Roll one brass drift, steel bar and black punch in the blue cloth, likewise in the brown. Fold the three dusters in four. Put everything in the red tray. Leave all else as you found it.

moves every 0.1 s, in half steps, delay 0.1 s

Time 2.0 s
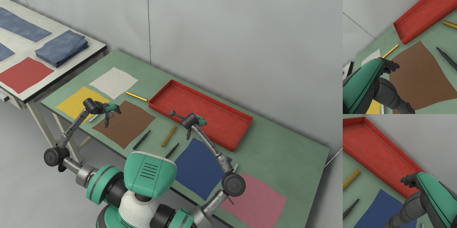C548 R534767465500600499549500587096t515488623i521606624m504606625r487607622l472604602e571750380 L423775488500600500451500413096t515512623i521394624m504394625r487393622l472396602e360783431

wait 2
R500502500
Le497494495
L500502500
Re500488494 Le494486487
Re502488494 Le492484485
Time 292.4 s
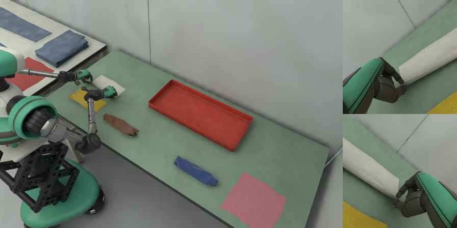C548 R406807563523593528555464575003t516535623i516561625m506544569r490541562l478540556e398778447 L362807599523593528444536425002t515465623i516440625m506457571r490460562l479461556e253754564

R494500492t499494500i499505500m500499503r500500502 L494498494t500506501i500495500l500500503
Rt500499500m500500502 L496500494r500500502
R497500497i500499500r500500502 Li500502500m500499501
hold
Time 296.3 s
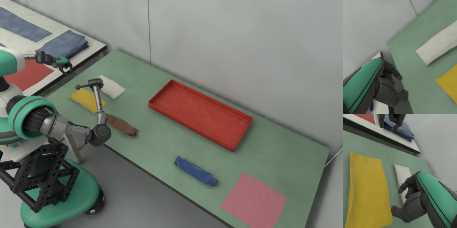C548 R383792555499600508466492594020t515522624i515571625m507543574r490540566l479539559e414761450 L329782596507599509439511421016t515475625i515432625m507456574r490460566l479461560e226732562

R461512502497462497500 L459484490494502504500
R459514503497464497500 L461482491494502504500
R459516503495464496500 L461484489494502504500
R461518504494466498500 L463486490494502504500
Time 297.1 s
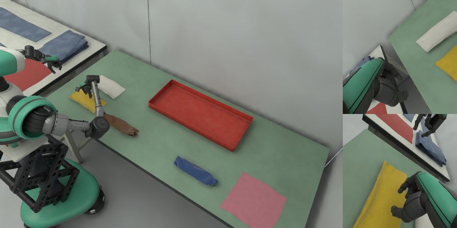C548 R367798556500600501426500567020t515522624i515571625m507543574r490540566l479539559e410761462 L314776593501600502437502423016t515475625i515432625m507456574r490460566l479461560e214724554

R485508501498488499500 L487496496497500501500
R493504502
hold
hold
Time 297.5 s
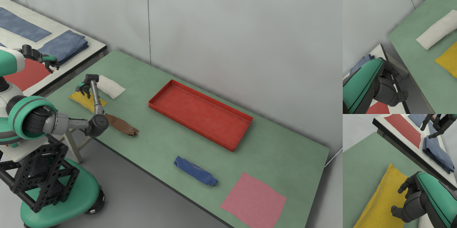C548 R364800557501600499420501560020t515522624i515571625m507543574r490540566l479539559e408761465 L311775592500600500437500423016t515475625i515432625m507456574r490460566l479461560e212722552

hold
R500504500
R499510502
R499516502
R499520502500498500500e502500501
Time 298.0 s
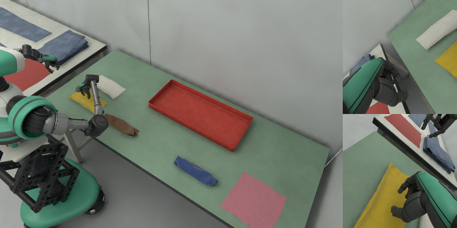C548 R364801557501600499420501560020t515522624i515571625m507543574r490540566l479539559e408762465 L311775592500600500437500423016t515475625i515432625m507456574r490460566l479461560e212722552

R499522502
R501524503
R499524504
R499522504500498500500
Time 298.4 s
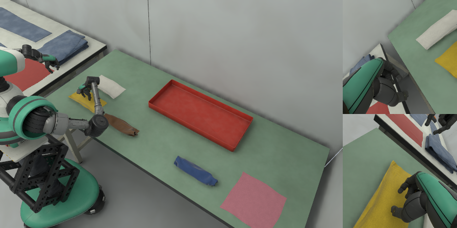C548 R364806557501600499419501559020t515522624i515571625m507543574r490540566l479539559e408762465 L311775592500600500437500423016t515475625i515432625m507456574r490460566l479461560e212722552

R499518502
R502512501
R500508500
R500504500
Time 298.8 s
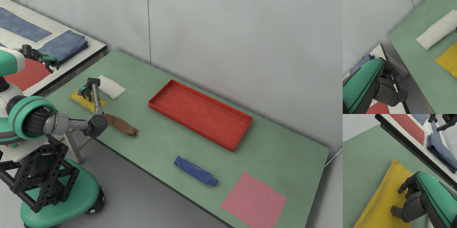C548 R364809558501600499419501558020t515522624i515571625m507543574r490540566l479539559e407763466 L311775592500600500437500423016t515475625i515432625m507456574r490460566l479461560e212722552

hold
hold
Rt500505500i500496500
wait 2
Rt500504500i500496500
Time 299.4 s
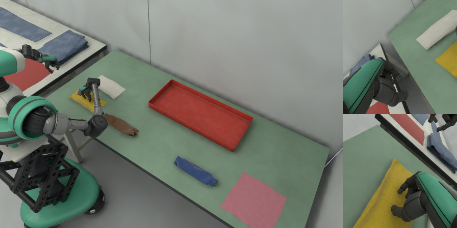C548 R364809558501600500419501558016t515525624i515569625m507543574r490540566l479539559e407763466 L311775591500600500437500423016t515475625i515432625m507456574r490460566l479461560e212722552

hold
Rt500504500i500496500
Rt500504500i500496500
Rt500505500i500495500
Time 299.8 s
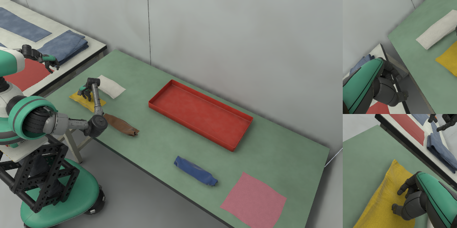C548 R364809558501600500419501558012t515527624i515566625m507543574r490540566l479539559e407763466 L311775591500600500437500423016t515475625i515432625m507456574r490460566l479461560e212722552

Rt500505500i500494500
Rt500506500i501493500
Rt500506500i501493500
Rt500506500i501493500
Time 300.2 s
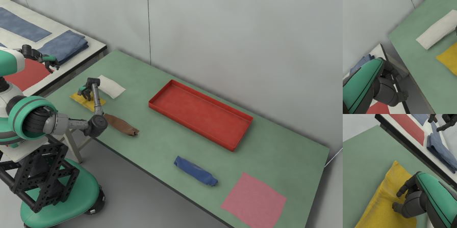C548 R364809558501600500419501558005t515532625i516560626m507543574r490540566l479539559e407763466 L311775591500600500437500423016t515475625i515432625m507456574r490460566l479461560e212722552

Rt500506500i501493500
Rt500506499i501493499
Rt500507499i501492498
Rt500507499i501493498
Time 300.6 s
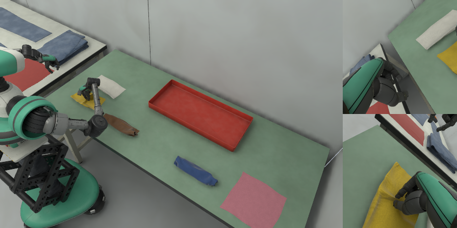C548 R364809558501600500419501558000t515537625i516554626m507543574r490540566l479539559e407763466 L311775591500600500437500423016t515475625i515432625m507456574r490460566l479461560e212722552

Rt501510497i502490497m500500499
Rt503525490i505474489m500500497r500500498l500500498
Rt505538480i507462478r500500497
Rt506541478i509460475m500500497r500500497l501500497
Rm500500497r500500497
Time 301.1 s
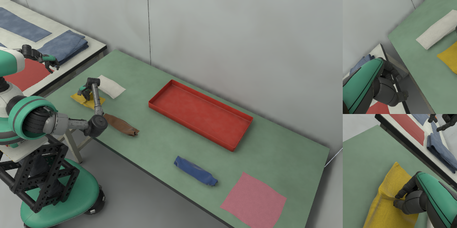C548 R364809558501600500419501558000t515538625i517552626m507543572r490540564l479540558e407763466 L311775591500600500437500423016t515475625i515432625m507456574r490460566l479461560e212722552

Rm500500497r500500497l501501498
Rm500500497r500500497l500500498
Rt506540478i509460475m500500497r500500497l500500498
Rm500500497r500501497l500500498
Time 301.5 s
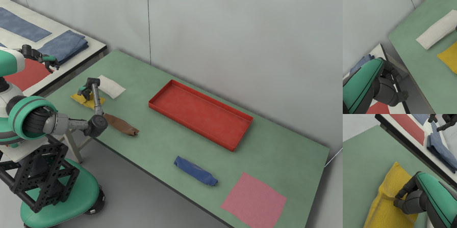C548 R364809558501600500419501558000t514538625i516552626m507543568r490540561l479540555e407763466 L311775591500600500437500423016t515475625i515432625m507456574r490460566l479461560e212722552

Rm500500497l500501498
Rm500500497r500501498l500501498
Rm500501498r500501498l500501498
hold
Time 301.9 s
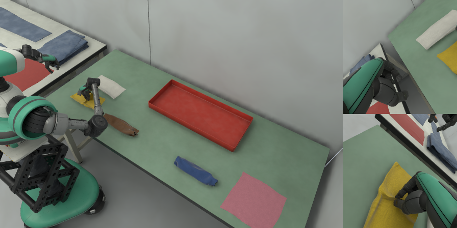C548 R364809558501600500419501558000t514538625i516552626m507544564r490541558l478541552e407763466 L311775591500600500437500423016t515475625i515432625m507456574r490460566l479461560e212722552

Rm500501499r500501499l500501499
Rr499502499
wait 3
R500498500
R500492500
R497480501
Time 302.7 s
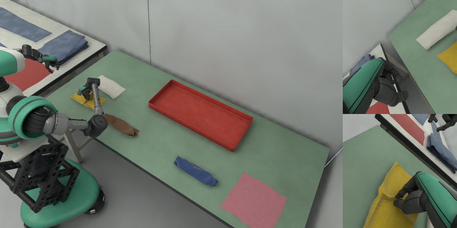C548 R364808558501600499419501558000t514538625i516552626m507545563r490543556l478542551e407763466 L311775591500600500437500423016t515475625i515432625m507456574r490460566l479461560e212722552

R495470503
R495462503502500501500
R495460503
R494458504
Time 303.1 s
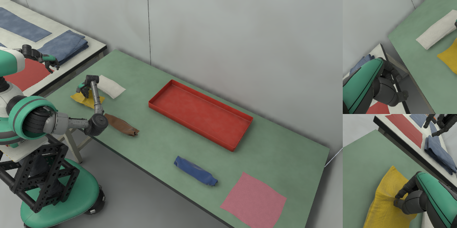C548 R363802558500600500419500558000t514538625i516552626m507545563r490543556l478542551e407762467 L311775592500600500437500423016t515475625i515432625m507456574r490460566l479461560e212722552

R492458506
R492456506501500503500
R490458503
R490458505501500503500
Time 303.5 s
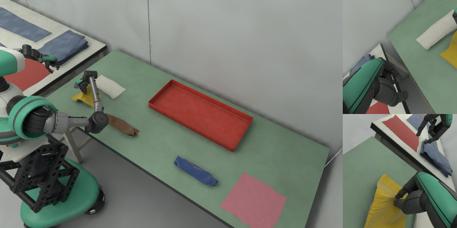C548 R362794560500600501419499558000t514538625i516552626m507545563r490543556l478542551e408760469 L311775592500600500437500423016t515475625i515432625m507456574r490460566l479461560e212722552

R489458507501500503500
R489460507503500503500
R489460507503500503500
R489460509503500503500
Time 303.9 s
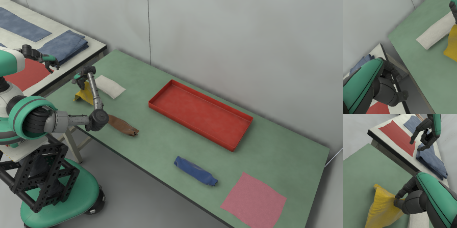C548 R360786561498600502419497558000t514538625i516552626m507545563r490543556l478542551e408758471 L311775592500600500437500423016t515475625i515432625m507456574r490460566l479461560e212722552

R487460508503500505500
R487460508503500505500
R487460508503500505500
R489464507
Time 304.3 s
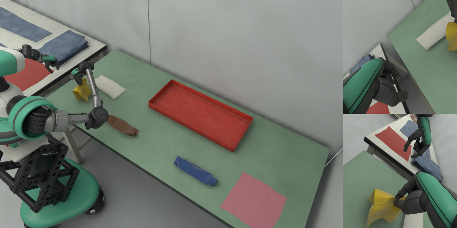C548 R357777563495600504419493558000t514538625i516552626m507545563r490543556l478542551e408756473 L311775592500600500437500423016t515475625i515432625m507456574r490460566l479461560e212722552

R492468506503500503500
R494474504
R495482503501500503500
R497492501
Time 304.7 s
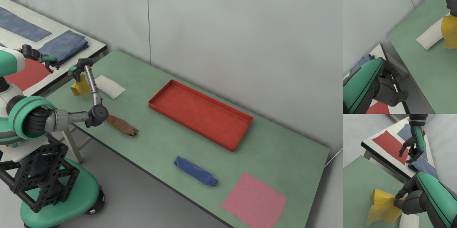C548 R355772564493600506419491558000t514538625i516552626m507545563r490543556l478542551e408754476 L311775592500600500437500423016t515475625i515432625m507456574r490460566l479461560e212722552

hold
hold
hold
hold
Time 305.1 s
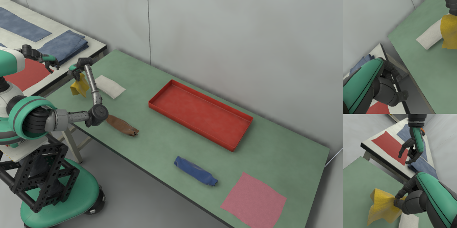C548 R355771564492600506419491558000t514538625i516552626m507545563r490543556l478542551e407754476 L311775592500600500437500423016t515475625i515432625m507456574r490460566l479461560e212722552

hold
hold
hold
hold
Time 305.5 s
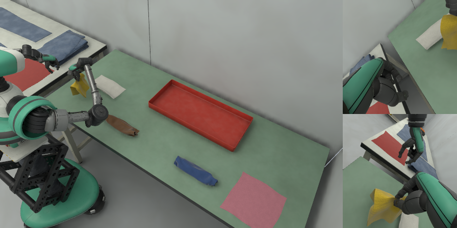C548 R355771564493600506419491558000t514538625i516552626m507545563r490543556l478542551e407754476 L311775592500600500437500423016t515475625i515432625m507456574r490460566l479461560e212722552

hold
hold
R500498500
hold
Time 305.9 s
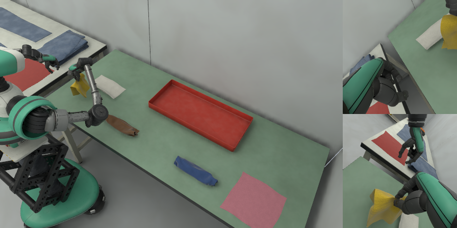C548 R355771564493600506419491558000t514538625i516552626m507545563r490543556l478542551e407754476 L311775592500600500437500423016t515475625i515432625m507456574r490460566l479461560e212722552

hold
hold
hold
hold
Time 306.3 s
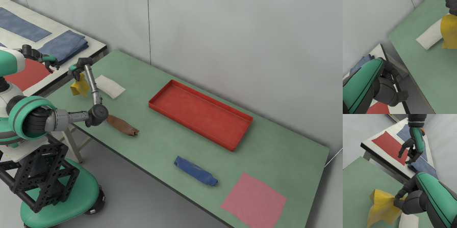C548 R355771564493600506419491558000t514538625i516552626m507545563r490543556l478542551e407754476 L311775592500600500437500423016t515475625i515432625m507456574r490460566l479461560e212722552

hold
hold
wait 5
R501504498502500501500
R504510495503500503500
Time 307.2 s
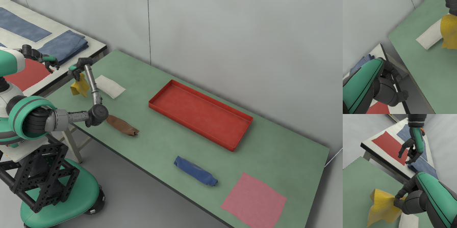C548 R355771564493600506419491558000t514538625i516552626m507545563r490543556l478542551e407754476 L311775592500600500437500423016t515475625i515432625m507456574r490460566l479461560e212722552

R508516494504500506500
R511520491504500508500
R516524489506500508500
R522526486506500508500
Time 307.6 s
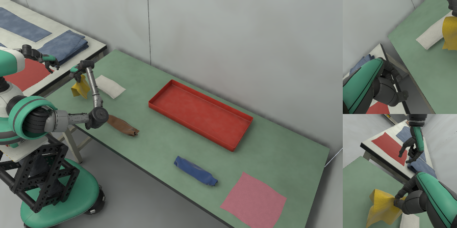C548 R356774563489599508420487558000t514538625i516552626m507545563r490543556l478542551e408756473 L311775592500600500437500423016t515475625i515432625m507456574r490460566l479461560e212722552

R525526481506500508500
R529526478506500508500
R531524477506500508500
R530524479506498508500
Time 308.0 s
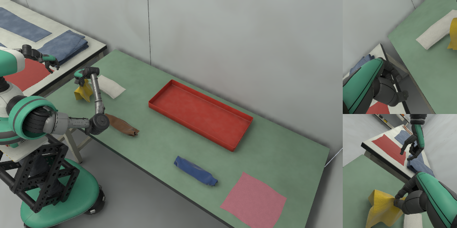C548 R361779560483598512421479557000t514538625i516552626m507545563r490543556l478542551e409760465 L311775592500600500437500423016t515475625i515432625m507456574r490460566l479461560e212722552

R530526479506500506500e510508459
R530528479504500506500
R529526478504500506500
R530526481504500508500
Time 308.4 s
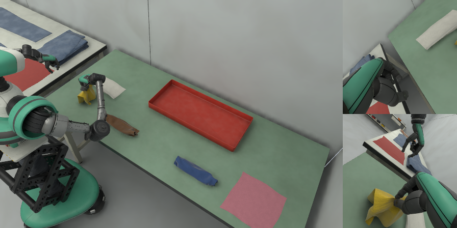C548 R367784556478596516422473556000t514538625i516552626m507545563r490543556l478542551e411763456 L311775592500600500437500423016t515475625i515432625m507456574r490460566l479461560e212722552

R530526481504500506500
R528526480504500506500
R528526480504500506500
R528528480504500506500
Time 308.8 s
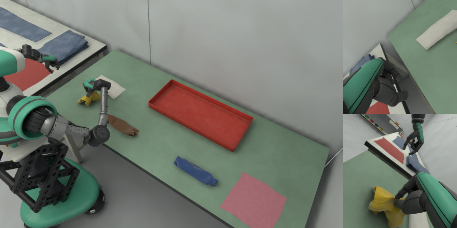C548 R373790552474595519423468555000t514538625i516552626m507545563r490543556l478542551e411765449 L311775592500600500437500423016t515475625i515432625m507456574r490460566l479461560e212722552

R530528479504500506500
R529528478504498508500
R528526480504500506500
R528526480504500506500
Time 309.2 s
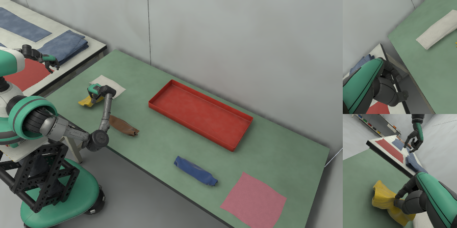C548 R378795548470593522425462554000t514538625i516552626m507545563r490543556l478542551e411766444 L311775592500600500437500423016t515475625i515432625m507456574r490460566l479461560e212722552

R528528480504500506500
R528528480
R527526482503500503500
R525526483503500505500
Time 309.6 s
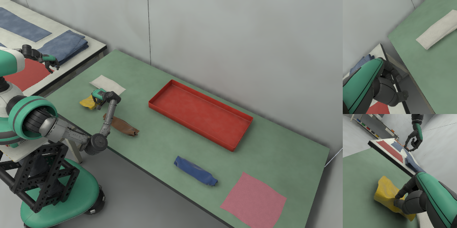C548 R384801544466591525426458553000t514538625i516552626m507545563r490543556l478542551e410768439 L311775592500600500437500423016t515475625i515432625m507456574r490460566l479461560e212722552

R522522484
R520516486
R515508488
R509506492
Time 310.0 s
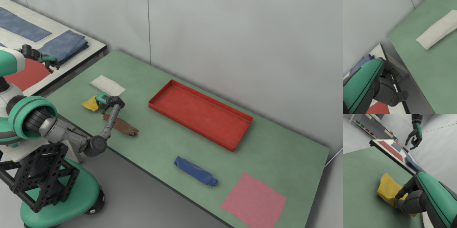C548 R388805540464590526427456552000t514538625i516552626m507545563r490543556l478542551e409769437 L311775592500600500437500423016t515475625i515432625m507456574r490460566l479461560e212722552

R505502497
R503500499502500501500
hold
R500500500500500500500
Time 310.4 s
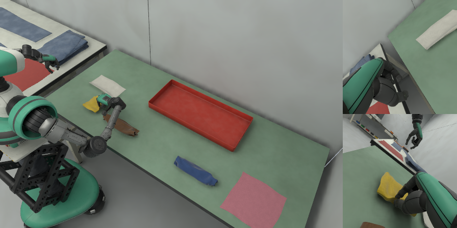C548 R390806539464590526427455552000t514538625i516552626m507545563r490543556l478542551e409769436 L311775592500600500437500423016t515475625i515432625m507456574r490460566l479461560e212722552

R500500500 Lt500498499i500499500
L505498497500502500500t500494499i500504500
L514500496501506498500
L525500496503512497500t500496500
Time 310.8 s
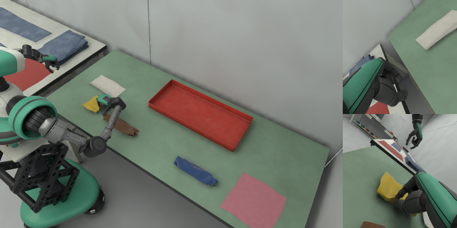C548 R390806539464590526427455552000t514538625i516552626m507545563r490543556l478542551e409769436 L312775591500600500436500423011t515471624i516433625m507456574r490460566l479461560e212722552

L534500493503518497500t500498500i500504500
L546500490504524495500t500498500i500504500
L555502487504528493500t500497500i500504500
L562506485505532491500i500504500e530518523
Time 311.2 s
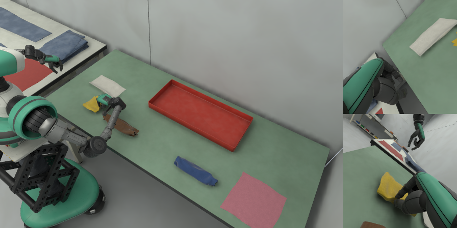C548 R390806539464590526427455552000t514538625i516552626m507545563r490543556l478542551e409769436 L319775590503600502426504433006t515468624i516438625m507456574r490460566l479461560e215725555

L565508482505534491500t500497500i500504500e534518524
L567508483505534491500t500497500i501505500e536518525
L568510481505536491500t500497500i501505500
L568510481505536491500t500497500i501505500
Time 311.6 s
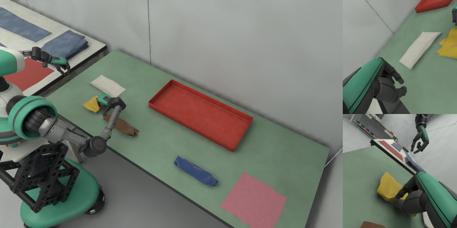C548 R390806539464590526427455552000t514538625i516552626m507545563r490543556l478542551e409768436 L333777586509599504413510452000t515464624i516443626m507456574r490460566l479461560e222728560

L566512480505534491500t499497500i500505500
L566514480503534491500t499497501
L567514478504536489500t500497500
L567516476502536488500t500495500
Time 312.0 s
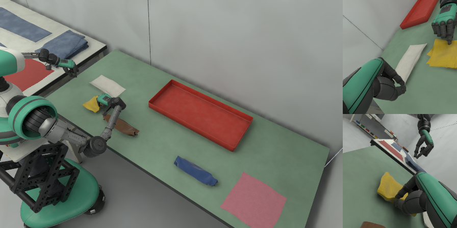C548 R390806539464590526427455552000t514538625i516552626m507545563r490543556l478542551e409768436 L347780582516599503404516476000t515461625i516448626m507456574r490460566l479461560e231734564

L567520476500536487500t501489496i502512496m500500499r500500499l500500499
L568524474498536487500t503477490i505525489m500500497r500500497l501500497
L570528475499536485500t502487494i503515494m500500497e559528512
L570530475499536485500t500498499i500501500m500500497r500500497l501499497
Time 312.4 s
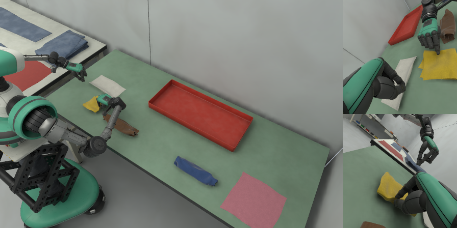C548 R390806539464590526427456552000t514538625i516552626m507545563r490543556l478542551e409768436 L361784577525597498403525501000t514459624i517451625m507456572r490460564l479461558e242739567

L567532476499536485500t500498500i499498501m500500497r500500497
L563534475499538485500t500496499m500500499r500499499l500499499
L561536476501538485500t501494498i501503499
L556534479500534487500r500499500
